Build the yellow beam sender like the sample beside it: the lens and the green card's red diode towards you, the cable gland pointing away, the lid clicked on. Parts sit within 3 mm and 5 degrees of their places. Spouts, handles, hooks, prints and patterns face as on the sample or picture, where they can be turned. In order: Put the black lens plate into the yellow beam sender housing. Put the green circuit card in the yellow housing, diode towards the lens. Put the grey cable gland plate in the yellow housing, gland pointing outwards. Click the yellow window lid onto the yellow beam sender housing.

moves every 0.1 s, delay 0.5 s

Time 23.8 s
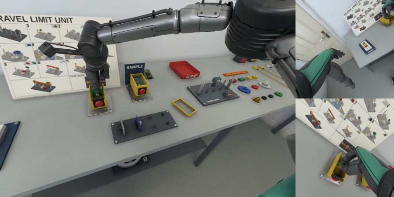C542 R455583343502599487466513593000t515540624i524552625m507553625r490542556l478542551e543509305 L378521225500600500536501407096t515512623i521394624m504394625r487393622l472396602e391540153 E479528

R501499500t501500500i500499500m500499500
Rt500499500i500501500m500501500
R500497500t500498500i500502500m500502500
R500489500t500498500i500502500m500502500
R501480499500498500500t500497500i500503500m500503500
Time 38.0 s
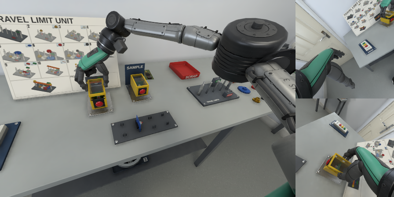C542 R455577343500600500407500464050t516513625i523577625m506577625r490542556l478542551e546524310 L378521225500600500536501407096t515512623i521394624m504394625r487393622l472396602e391540153 E479528

R501506500499500501500
R501506500
R500506500
R500507500
R500509500
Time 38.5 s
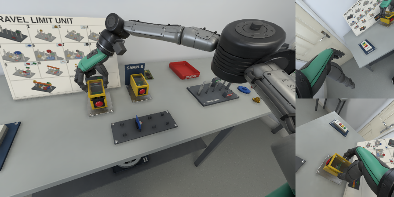C542 R455578343500600500407500465050t515512625i523577625m506577625r490543556l478542551e546524310 L378521225500600500536501407096t515512623i521394624m504394625r487393622l472396602e391540153 E479528

R500510500
R501514500
R501516501
R501516501
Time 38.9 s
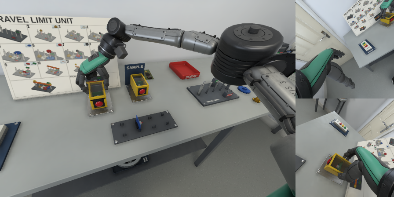C542 R455581343499600499406499465050t515512624i523577625m506577625r490543556l478542551e546526310 L378521225500600500536501407096t515512623i521394624m504394625r487393622l472396602e391540153 E479528

hold
hold
R501509501
R501504501
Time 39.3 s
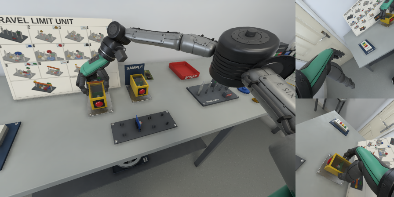C542 R454582343498600500406498465050t514512624i523576625m506577625r490543556l478542551e546527311 L378521225500600501536501407096t515512623i521394624m504394625r487393622l472396602e391540153 E479528

R501500501
R501498501e500495499
R501498501
hold
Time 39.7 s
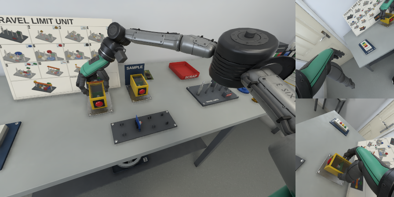C542 R454583343498600500406498465049t514511624i523576625m506576624r490543556l478542551e546528311 L378521225500600501536501407096t515512623i521394624m504394625r487393622l472396602e391540153 E479528

hold
Rt501521497i499490499m500490498
R501499501t500499500i500499500m500499500
Ri500501500m500501500
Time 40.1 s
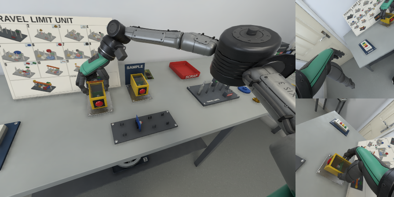C542 R455582343499600499407499465050t515512624i523576625m506576625r490543556l478542551e546526310 L378521225500600500536501407096t515512623i521394624m504394625r487393622l472396602e391540153 E479528

R501500500t500498500i500501500m500501500
Rt500499500i500501500m500501500
R501499500t500498500i500502500m500502500
R500491500t500494500i500509500m500508500r500499504l500499503
R501481500t500491500i500516500m500516500r500499503
R507470498t500490500i500515500m500515500r500498507l501498506
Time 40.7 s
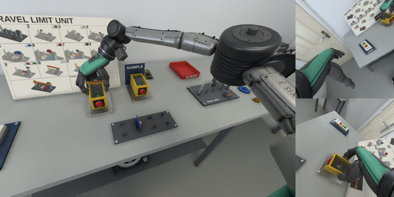C542 R455582343499600499407499464053t515510624i523578625m506578625r490543556l478542551e546526310 L378521225500600501536501407096t515512623i521394624m504394625r487393622l472396602e391540153 E479528

R515464496t500494500i500508500m500508500r500499504l501499504
R527466493r500500504l500500503e528480495
R537471490i500499500r500500502l500500502
R541474489r500500502
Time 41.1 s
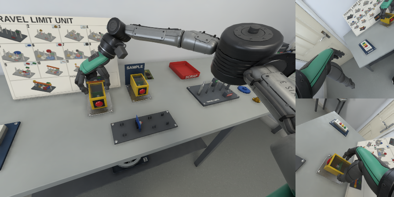C542 R455579343499600499406499465064t515506624i524584625m506584625r490542557l478541552e546525310 L378521225500600500536501407096t515512623i521394624m504394625r487393622l472396602e391540153 E479528

R539477490r500500502
R531482492r500500502l501500501
R521488494
R510493497r500499501
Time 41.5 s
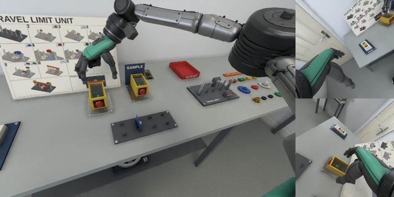C542 R463565341499600500406499465083t515498624i524596625m506595625r490541563l478540557e554519309 L378521225500600500536501407096t515512623i521394624m504394625r487393622l472396602e391540153 E479528

R503498499l500499501
hold
R500500500
hold
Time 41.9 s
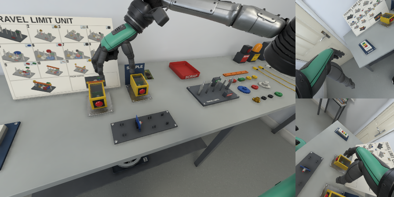C542 R478556337499600500406499465082t515498624i524595625m506595625r490541565l479540558e570515306 L378521225500600500536501407096t515512623i521394624m504394625r487393622l472396602e391540153 E479528

hold
hold
hold
hold
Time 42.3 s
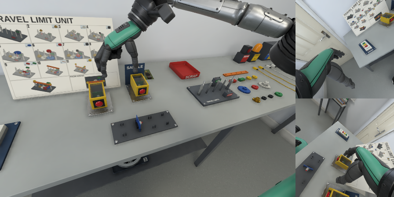C542 R480555336499600499407499464082t515498624i524595625m506595625r490540566l479539559e572515305 L378521225500600500536501407096t515512623i521394624m504394625r487393622l472396602e391540153 E479528

hold
hold
hold
hold
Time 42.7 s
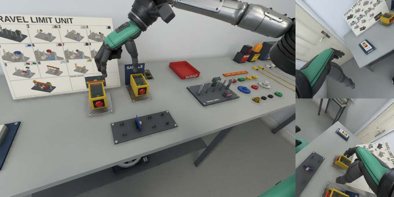C542 R480555336499600499407499464082t515498624i524595625m506595625r490540566l479539560e572515305 L378521225500600500536501407096t515512623i521394624m504394625r487393622l472396602e391540153 E479528

hold
hold
hold
hold
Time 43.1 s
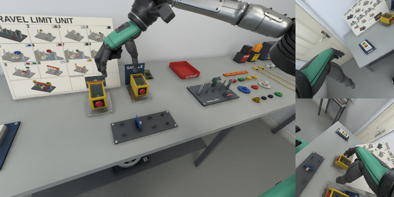C542 R480555336499600499407499464082t515498624i524595625m506595625r490540566l479539560e572515305 L378521225500600500536501407096t515512623i521394624m504394625r487393622l472396602e391540153 E479528

done
